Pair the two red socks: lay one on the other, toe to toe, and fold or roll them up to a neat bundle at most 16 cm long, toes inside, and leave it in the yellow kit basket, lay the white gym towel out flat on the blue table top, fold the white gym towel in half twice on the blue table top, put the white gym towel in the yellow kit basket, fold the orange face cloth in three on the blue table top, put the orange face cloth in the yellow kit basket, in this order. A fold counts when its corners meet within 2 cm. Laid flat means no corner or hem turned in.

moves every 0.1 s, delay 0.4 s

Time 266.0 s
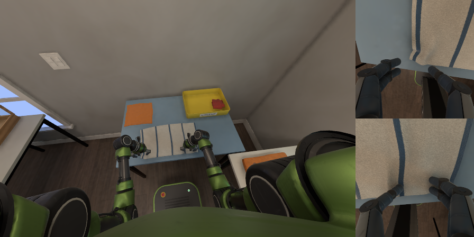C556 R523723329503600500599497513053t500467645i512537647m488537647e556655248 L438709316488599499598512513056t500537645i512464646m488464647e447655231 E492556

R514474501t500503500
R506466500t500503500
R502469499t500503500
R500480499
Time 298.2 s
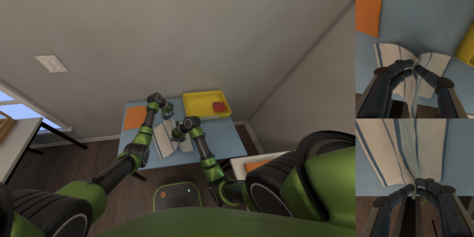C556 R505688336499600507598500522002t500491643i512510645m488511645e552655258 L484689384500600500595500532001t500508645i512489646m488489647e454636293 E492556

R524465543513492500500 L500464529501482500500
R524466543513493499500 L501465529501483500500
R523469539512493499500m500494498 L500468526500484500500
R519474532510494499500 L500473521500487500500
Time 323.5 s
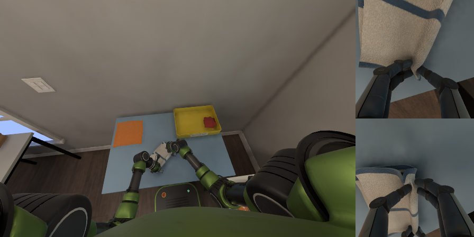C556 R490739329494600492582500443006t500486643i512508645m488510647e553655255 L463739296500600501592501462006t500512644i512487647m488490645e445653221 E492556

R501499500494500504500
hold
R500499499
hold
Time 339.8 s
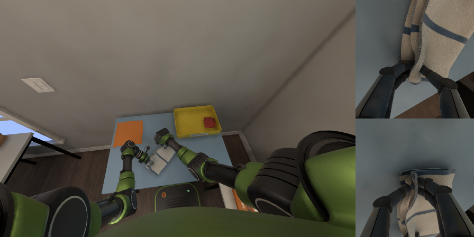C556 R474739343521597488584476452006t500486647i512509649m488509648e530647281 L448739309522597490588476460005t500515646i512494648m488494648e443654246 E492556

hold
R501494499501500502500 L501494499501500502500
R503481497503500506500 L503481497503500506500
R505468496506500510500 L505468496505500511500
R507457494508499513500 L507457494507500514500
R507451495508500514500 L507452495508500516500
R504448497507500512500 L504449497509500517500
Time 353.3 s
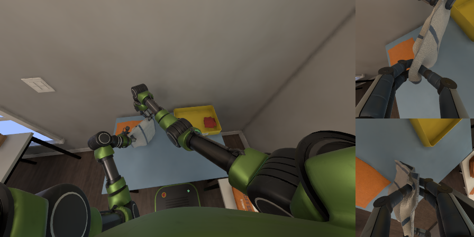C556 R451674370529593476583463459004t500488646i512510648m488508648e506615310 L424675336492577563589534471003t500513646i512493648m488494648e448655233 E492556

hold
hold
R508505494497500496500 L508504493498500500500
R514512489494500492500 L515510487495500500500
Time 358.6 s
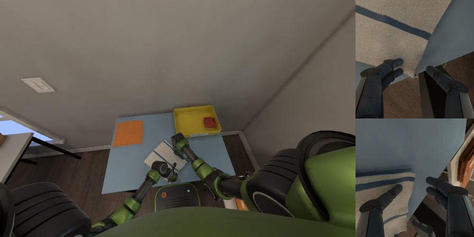C556 R518735315549577459571438468048t500466645i512531647m488531647e547654264 L491738282500600501591501459046t500532645i512469646m488469646e434652219 E492556

hold
L500500499
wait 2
R498491501 L498489500
R495483503501500501500 L494478503
R487479509505500506500 L486473509
R479483514509500512500 L477477516500501500500
R471491519515501518500 L468487522500502500500
R466499523519501523500 L462496527500503500500
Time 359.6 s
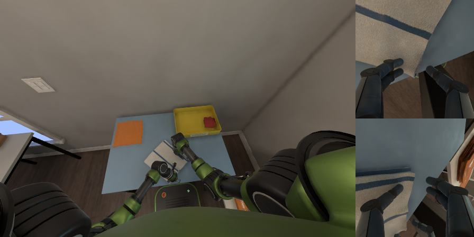C556 R517735315549577459571437468046t500468645i512531647m488531647e547654264 L491738281500600500591500459046t500532645i512469646m488469646e434652219 E492556

R463504525522502526500 L459503528
R463505525523502527500 L459506528500503501500
R467505522521502525500 L463506525
R474504517517501520500 L470505520500502501500
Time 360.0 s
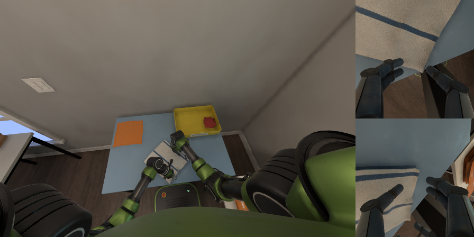C556 R511729320540585467577449462046t500468645i512531647m488531647e549654262 L484730286500600501591500458046t500532645i512469646m488469646e437652216 E492556

R484503511511501513500 L481503512
hold
hold
R499500499501500501500
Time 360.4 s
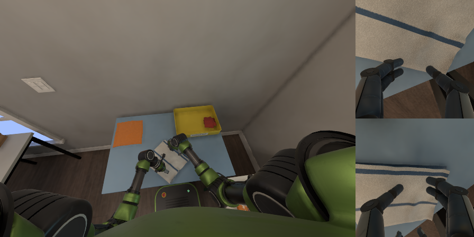C556 R498731329512599490587485452046t500468645i512531647m488531647e553655256 L470731296501600500589499455046t500532645i512469646m488469646e443653221 E492556

hold
hold
R511501494500500499500 L500499511499500499500
R524502489499501498500 L501499523499500498500
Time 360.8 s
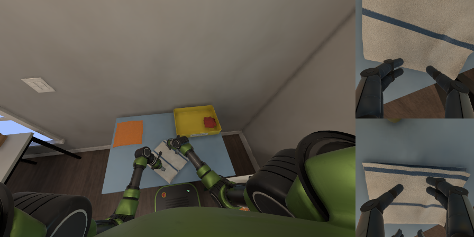C556 R493732333500600499587499451046t500468645i512531647m488531647e554655254 L466732299500600500589500454046t500532645i512469646m488469646e445654224 E492556

R538504483 L501498538498500496500
R546505479498502497500 L502498546498501495500
R550506476498502496500 L505499552497501495500
R549506476498502495500 L508500554497500495500
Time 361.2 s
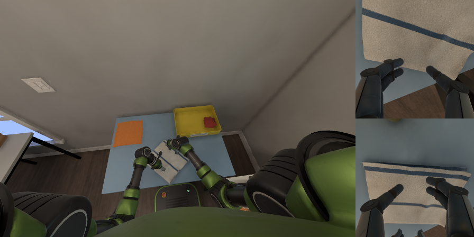C556 R495732332501600500587499451046t500468645i512531647m488531647e555655252 L466732301501600500589499454046t500532645i512469646m488469646e445654228 E492556

R544506479498502496500 L514501555497500494500
R537505482 L520502554497500494500
R529505486499501498500 L526503552497500494500
R523504489500501498500 L529503548497500494500
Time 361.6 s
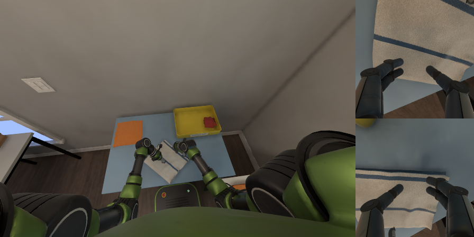C556 R510734325504600497586495449046t500468645i512531647m488531647e560654241 L467732317506600496588493454046t500532645i512469646m488469646e446654247 E492556

R518504491500501498500 L528503541498500494500
R514503492 L523502532
L514501519499500497500
R504500497
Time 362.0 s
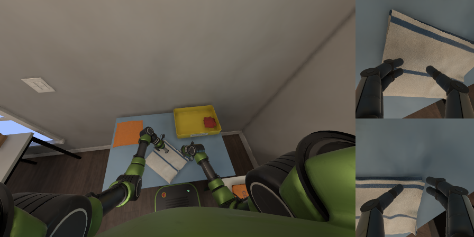C556 R522736319507600496585492448046t500468645i512531647m488531647e561653235 L473733333512599493588486454046t500532645i512469646m488469646e447651264 E492556

hold
R500499499
hold
hold
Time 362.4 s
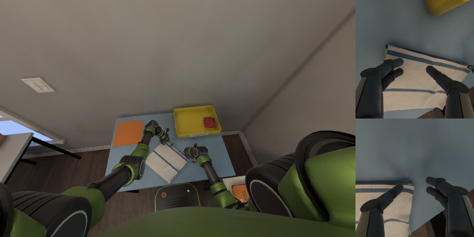C556 R527737316508600495584491447046t500468645i512531647m488531647e561652231 L481734345517598490587480454046t500532645i512469646m488469646e449644282 E492556

R505505498499501499500 L500507499501500500500
R509511497 L499514499
R509516497 L499518499
R505517498499500500500 L499515500
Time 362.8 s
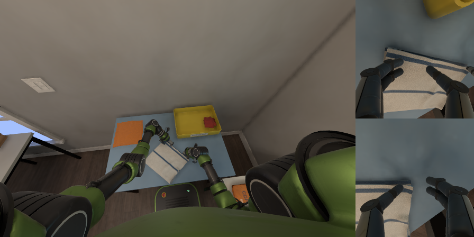C556 R527737317508600495584491447046t500468645i512531647m488531647e561652231 L482734346518598490587479455046t500532645i512469646m488469646e449643283 E492556

R502512499 L500509499
L500504499
hold
Rt500499501
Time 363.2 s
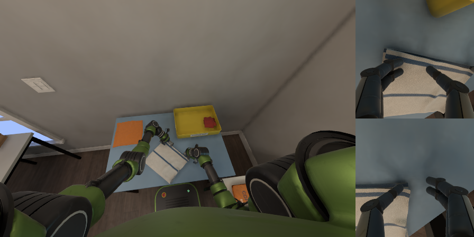C556 R529740316509599494584489446046t500468645i512531647m488531647e560652231 L481738346518598490587479454046t500532645i512469646m488469646e449641286 E492556

hold
Lm500499500
Rt500498501 L500501499500499500500
hold
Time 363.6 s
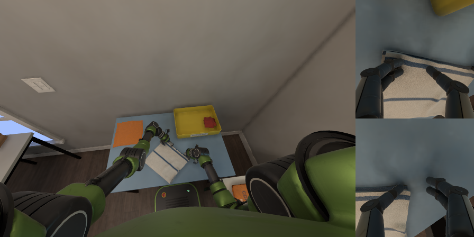C556 R530742316508599494584490447045t500469645i512531647m488531647e560653233 L482740346518598491587479454046t500532645i512469646m488469646e450639289 E492556

L498502500
L497501501m500499501
Rt500497501 L495501502i500499501
L495500503
L495500503m500496501
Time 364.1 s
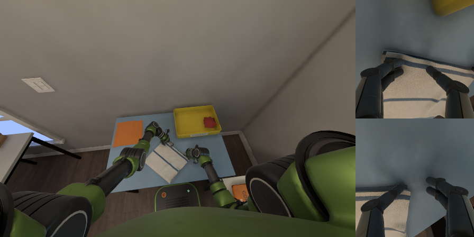C556 R530742316508600494584490447045t500469645i512531647m488531647e560653233 L482741346518598491587480455046t500532645i512469646m488470646e450639289 E492556

Li500495501
Lm500495501
Li500494501m500494501
Rt500497501 Li500493501
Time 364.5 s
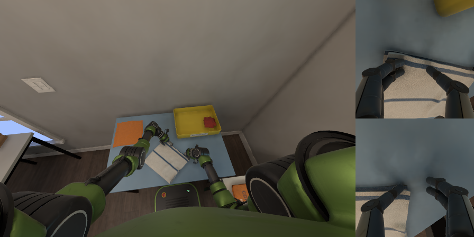C556 R529742316508600494584490447045t500469645i512531647m488531647e560653233 L480741347518598491587480455043t500532645i512472646m488472646e449638292 E492556

Lm500493501
Li500492502
Lm500493501
Li500492502
Rt500496502 L497501501i500492501
L496501502m500494501
Rt500496501 L494501503
L495501504i500492501
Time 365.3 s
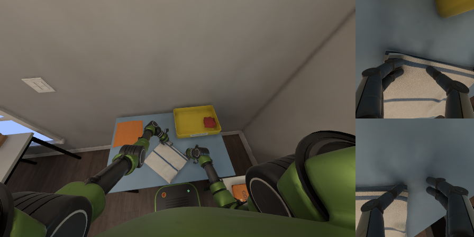C556 R529742317508600494584490447046t500468645i512531647m488531647e560653233 L480741348518598491587480455045t500532645i512470647m488470647e449638292 E492556

L496501503m500493501
Li500491501
hold
Li500490501
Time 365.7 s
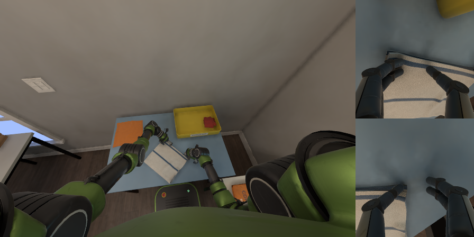C556 R529742317508600494584490447046t500468646i512531647m488531647e560653233 L479741348518598491587479455045t500532645i512470647m488470647e449637294 E492556

hold
L498500501500500499500i500490501
Li500490501
Li500490501
L498501500500500500500
Rt500497500 Lm500492501
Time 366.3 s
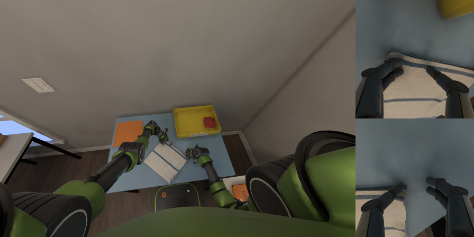C556 R529742317508600494584490446046t500468646i512531647m488531647e560653233 L478741349518598491587479455045t500532645i512470646m488470647e449636295 E492556

hold
Rt500499500i500499500 L498500500t500499500i500495501m500496500
R500497499t500504499i500496499m500497499 L498493500t500497500i500501500m500501500
R500489499t500501501i500499500m500499500 L498484499t500499500m500501500
R497484500t500503500i500497500m500497500 L496479489501500501500
R493482501t500500501i500501500m500500501 L492480475502500503500
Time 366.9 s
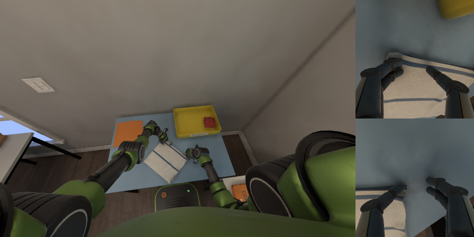C556 R529742317508600494584490446047t500467645i512531647m488531647e560653233 L478741349519598490587479455046t500532645i512469646m488469647e448635296 E492556

R488484502501500500500 L487485457503500505500
R485487504t500499500m500501500 L484490445503500507500
R479490507501500501500 L483494439503500508500
R473492511501500501500 L483497437504501508500
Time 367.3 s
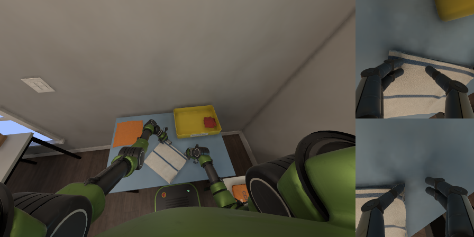C556 R530740316509599494584489446043t500469645i512529647m488530646e560652231 L478737348518598491587479455044t500531645i512469646m488470646e448640287 E492556

R462496516501499502500 L485500440503501507500
R452500520502499503500 L487502443503500506500
R445503522502499504500 L489504448502500506500
R443504523502499504500 L491504451502500505500
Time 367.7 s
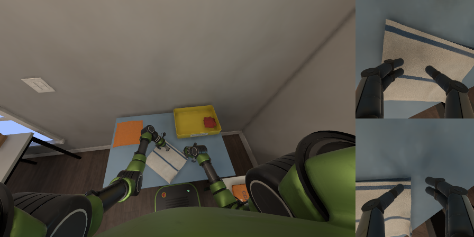C556 R525735318508599495584490446044t500469646i512530647m488530647e561653233 L473733333511599494588487455044t500531645i512470646m488470646e447652262 E492556

R448504520502499503500 L493504458502500504500
R456503516502500503500 L495503465502500503500
R471502510 L497502477
R486501505501500502500 L499501488
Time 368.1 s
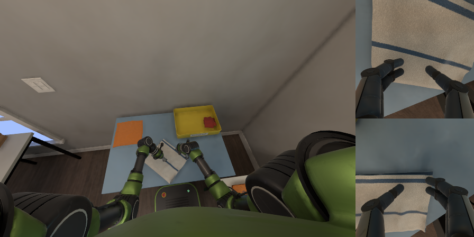C556 R507735326505600497585494447044t500469645i512530647m488530647e558655247 L467733311503600498589497454044t500531645i512470646m488470646e445655235 E492556

R496500501 L500501495500500501500
hold
hold
hold
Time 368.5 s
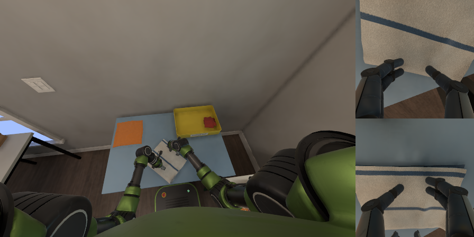C556 R494736331503600498585497447044t500469645i512530647m488530647e554655254 L466734301499600500589501454044t500531645i512470646m488470646e445654226 E492556

R497506502501508500500 L498507502500510500500
R494512505501514501500 L496516503500518500500
R493517505501513501500 L496522504500517500500
R496519503 L498522502
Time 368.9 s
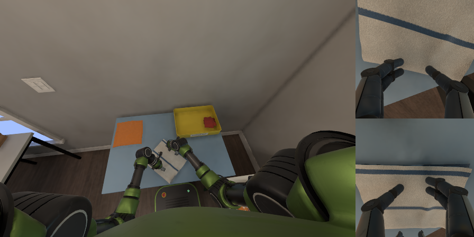C556 R493736332502600499585497448044t500469645i512530647m488530647e553655255 L465735300499600500589501454044t500531645i512470646m488470646e444654225 E492556

R498514501 L499514501
L500507499500501500500
hold
Lm500499500
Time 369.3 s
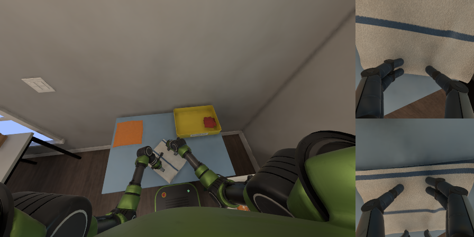C556 R491740333501600499578498437044t500469645i512530647m488530647e552655257 L464740301499600501580501440044t500531645i512470646m488470646e445655231 E492556

Ri500499500m500499500
Lt500500501i500501501
Rt500504500i500495500m500495500 Lt500496501i500505501m500504501
hold
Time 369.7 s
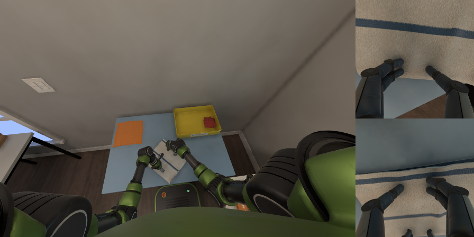C556 R491742334501600500577499437044t500469645i512531646m488531647e551655258 L464742302499600501579501439044t500531645i512469646m488470646e445655232 E492556

Rt500504500 Lt500495500i500505500
Rt500505500i500495500m500495500 Lt500499500i500506500m500506500
R501503499i500495500m500495500 Li500507499
Rt500505500m500495500 Lm500506499
Rt500505500i500495500m500495500 Li500507499m500506499
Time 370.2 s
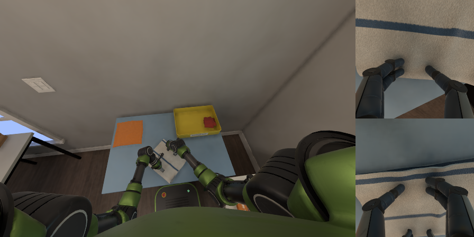C556 R491742334501600500577499437039t500473645i512529647m488529647e551655258 L464742302499600501579501439040t500530646i512472647m488473647e445655232 E492556

Rt500505500i500495500m500494500 Lm500506500
Rt500505500i500495500 Li500505500m500505500
Rt500505500i500494500m500494500 Li500505500m500505500
Rt500506500m500494500 Li500505500m500506500
Rt500506500i500494500m500494500 Li500506500
Rt500506499i500493499m500493499 Li500506500m500506500
Rt500506499m500493499 Li500506500m500506500
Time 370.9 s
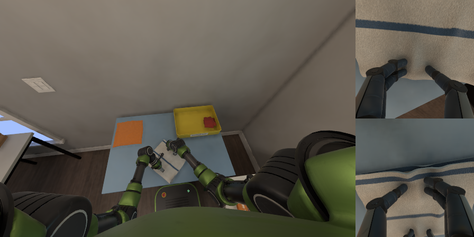C556 R491742334501600499577499437032t500477646i512526647m488526647e551655258 L464742302499600501579501439036t500530646i512477647m488477647e445655232 E492556

Rt500506499i500493499m500493499 Li500507499m500507499
Rt500505500 Li500507499m500507499
Rt500505500i500494500m500494500 Li500507499m500507499
Rt500505500m500494500 Li500506500m500506500
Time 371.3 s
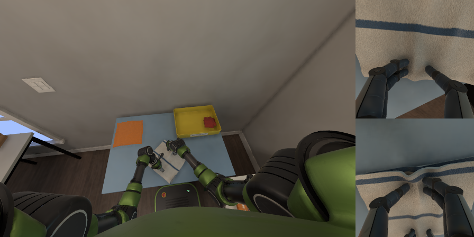C556 R491742334501600499577499437024t500482646i512523647m488523647e551655258 L464742302499600501579501439033t500530646i512480647m488481647e445655232 E492556

Rt500501500i500494500m500494500 Li500506500m500505500
Ri500493499m500498499 Li500506500m500506500
Ri500493499 Li500507499m500506499
Rt500505498i500496498m500495498 Li500507499m500507499
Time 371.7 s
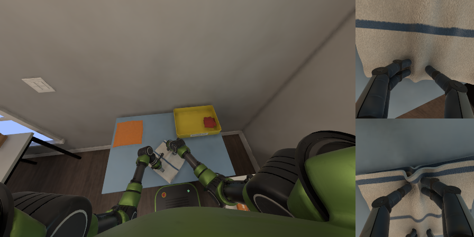C556 R491742334501600500577499437017t500486646i512520647m488520647e551655258 L464742302499600501579501439027t500530646i512485647m488486647e445655232 E492556

Rt500510496i500493497m500491498 Li500507499m500506499
Rt500515494i500490496m500488497 Li500506500m500506500
Rt500515494i500490497m500488497 Li500506500m500505500
Ri500491497 Li500506500m500506500
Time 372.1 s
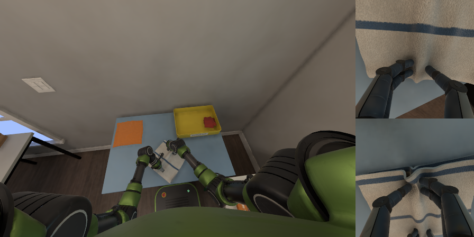C556 R491742334501600500577499437015t500486646i512517647m488518647e551655258 L464742302499600501579501439022t500530646i512491647m488491647e445655232 E492556

Rt500510495 Lt500495499i500504498m500503498
Lt500489497i500507496m500507496
Lt500484495i500510494m500509495
Lt500485496i500510495m500509496
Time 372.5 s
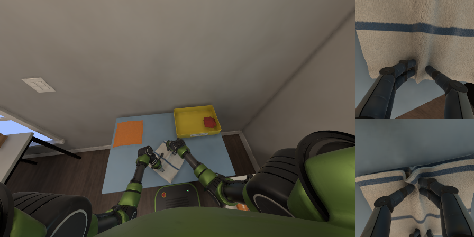C556 R491742334501600500577499437006t500491644i512515646m488515646e551655258 L464742302499600501579501439017t500531646i512496648m488497647e445655232 E492556

hold
hold
hold
hold
hold
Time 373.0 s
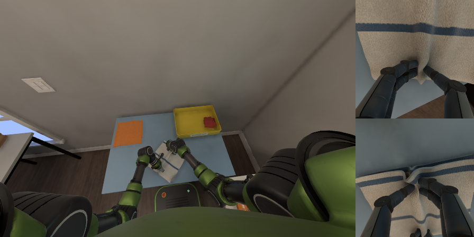C556 R491742334501600499577499437006t500492644i512514646m488515646e551655258 L464742301499600501579501439009t500526644i512499645m488500645e445655232 E492556

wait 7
L500501498
R501502499
R501501499 L500500498
hold
hold
R501501498 L500500498
Lm500506497
hold
hold
L500501499t500490497i500505497m500503498
L499501500t500497499i500491500m500489501
L498501501t500505501i500478502m500478502
L497501501t500508501i500472502m500472502
L497501502t500509501i500471501m500470501
R500501499i500492497 L497501501t500508501i500475500m500474500
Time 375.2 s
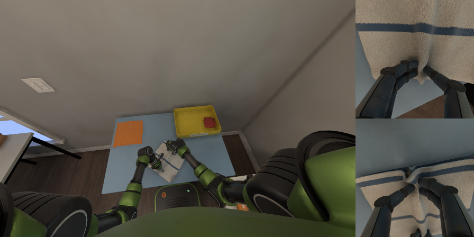C556 R491742334501600499577499437006t500492644i512514646m488515646e551655258 L464742301499600500579501439010t500525644i512497645m488498645e445655232 E492556

L497501501t500507501i500481499m500480499
L498501501i500486499m500486499
Lt500502500i500494500m500494500
L499501500t500494499i500506501m500506501
